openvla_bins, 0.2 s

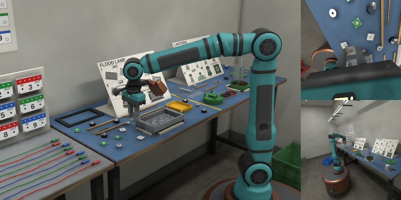R -74 77 1558, -1 93 36, -67 -27 69, 27. Base. Camera 730, 1 -93 -36

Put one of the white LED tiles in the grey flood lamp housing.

150 115 155 127 126 126 0 128 128 128
